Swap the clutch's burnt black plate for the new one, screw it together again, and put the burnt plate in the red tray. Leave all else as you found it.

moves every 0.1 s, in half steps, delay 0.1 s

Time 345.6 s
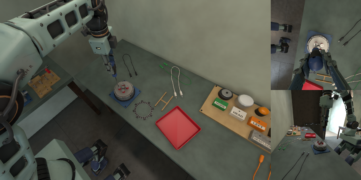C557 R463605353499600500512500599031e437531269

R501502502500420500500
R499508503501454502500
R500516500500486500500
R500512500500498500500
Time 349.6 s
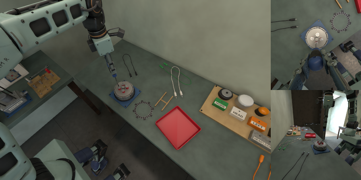C557 R462606353501600501553500415031e426529273

R502500499501382502500
R502498499501380502500e521502492
R502498499500382500500
R502500499500382500500
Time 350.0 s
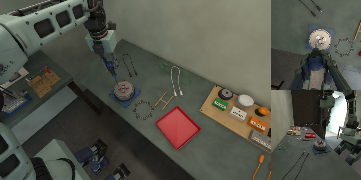C557 R462605353500600501599500489031e430529271

R501500502500382500500
R501500502501382502500
R502498499501382502500
R502500499502382499500
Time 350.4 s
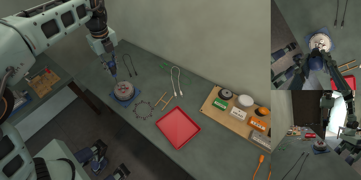C557 R463606353499600501570500571031e433530270

R501500502502382499500
R499500503500382500500
R501500502500398500500
R500500500501422502500
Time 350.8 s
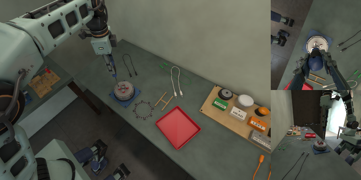C557 R463606353499600500492500600031e437531270

R500508500501456502500
R500516500500486500500
R500514500
hold
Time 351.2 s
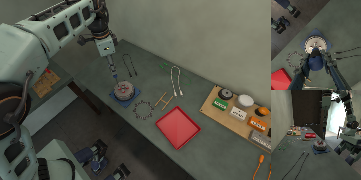C557 R463607353499600500464500593031e440532269

R500506500500500500500
hold
R500506500500508500500
R500506500500548500500
R500506500500592500500
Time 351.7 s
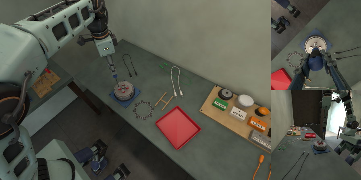C557 R463607353499600500466500594031e439532269

R500506500498612501500
R498506501498618501500e487496502
R497506499500618500500
R497506499500618500500
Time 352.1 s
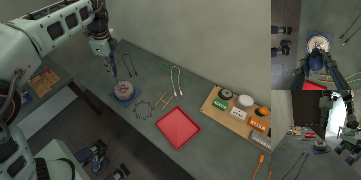C557 R463607353499600501539500592031e436531270

R498506501498616501500
R497506502498618501500
R496506501500618500500
R496506501501618502500
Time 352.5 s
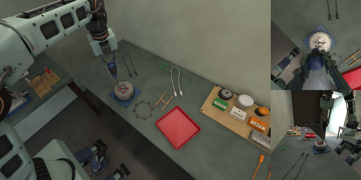C557 R463607353500600501592499540031e432529271

R497506502501618502500
R497506502501618502500
R497506502501618502500
R497506502501616502500
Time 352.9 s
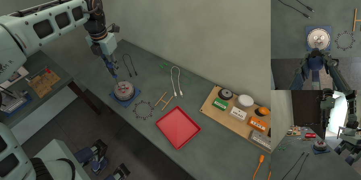C557 R462607353502600501584499446031e428529272

R496506505501618502500
R496506505501618502500
R498506504503616501500
R499506503503618501500
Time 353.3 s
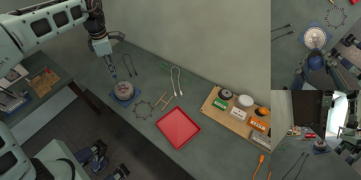C557 R462607353502600499514499401031e425529274

R499506503503616501500
R499506506502618499500
R501506504500618500500
R501504504500610500500
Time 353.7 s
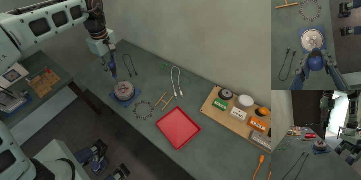C557 R462607353501600499433500426031e423529276

R500498500503568501500
R498490501502518499500
R498488501500456500500
R498494501501406502500
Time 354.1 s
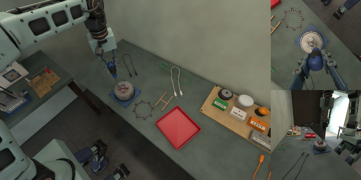C557 R462607353501600499406500467031e422529277

R499500498501386502500e517498486
R501498497500380500500
R501498497500380500500
R499500498501382502500
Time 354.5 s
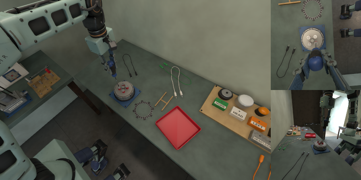C557 R462606353502600500457500410031e424529274

R499500498501382502500
R502498499500382500500
R502498499500380500500
R502500499500380500500
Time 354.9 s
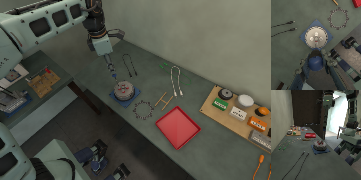C557 R462606353501600501533500406031e426529272

R502500499500382500500
R502500499500382500500
R500500500501380502500
R500500500501380502500
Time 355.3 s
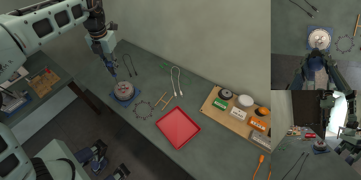C557 R462606353501600501597499477031e429529271

R503498501500382500500
R503498501500380500500
R501498502500382500500
R500500500500380500500
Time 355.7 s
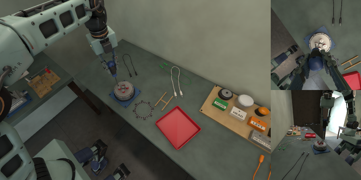C557 R462605353499600501578500562031e433530270

R500500500501382502500
R501500502501386502500e525508495
R501500502502400499500
R500500500502424499500
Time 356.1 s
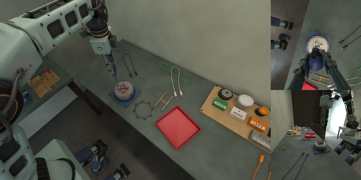C557 R463605353499600500500500600031e438531270

R499508498500456500500
R500516500
R501514502
R498504501501500502500
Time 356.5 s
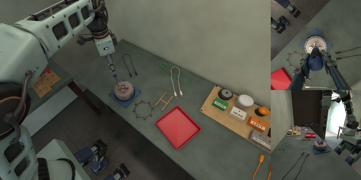C557 R463607353499600500464500593031e440532269

R500504500
hold
R498504501500508500500
R498504501500548500500
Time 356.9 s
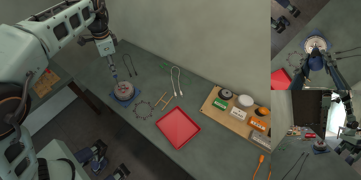C557 R463607353499600500464500593031e440532269

R500506500500592500500
R500506500501612502500
R498506501500616500500
R498506501498616501500
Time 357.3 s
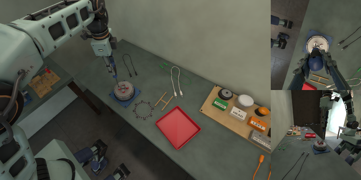C557 R463607353499600501520500598031e437531270

R497506499500614500500
R497508499501598502500
R497508502501578502500
R498508501499566503500
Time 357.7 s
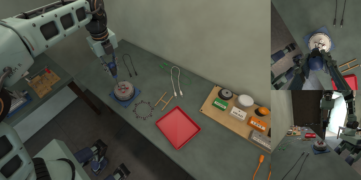C557 R463607353500600501584499554031e432529270

R498508501499560503500
R497508499499558503500
R496508501498560501500
R496508501498558501500
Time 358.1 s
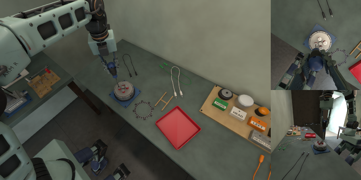C557 R463607353500600502599499511031e430529271

R497508502499558503500
R498508501499560503500
R497508502499558503500
R500500500500494500500
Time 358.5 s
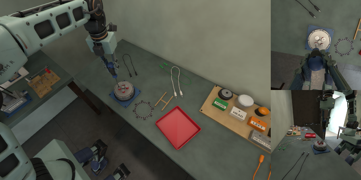C557 R462607353502600501595499470031e429529272

hold
hold
hold
hold
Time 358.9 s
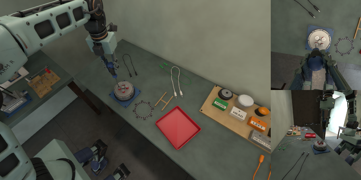C557 R462607353501600501596499472031e429529272

R503494501500500500500
R503488501501500502500
R503484501
R502482499500492500500
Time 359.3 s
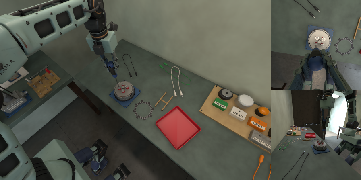C557 R463606353501600501596500472031e429529272

R506488501500452500500
R512496499500408500500
R520500501500388500500
R524500503500386500500
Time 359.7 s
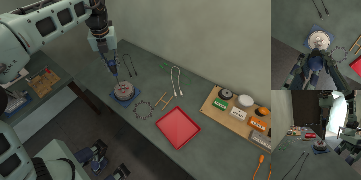C557 R465604353500600501598500518031e430529271

R529500504501386502500
R532500504501386502500
R531502503500384500500
R527502503502384499500
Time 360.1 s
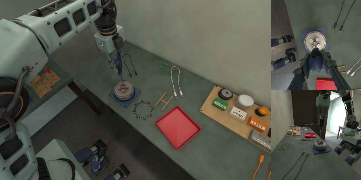C557 R470604353499600501560500580031e437532272

R519502504500386500500
R513500501500392500500
R506500501502434499500
R500500500
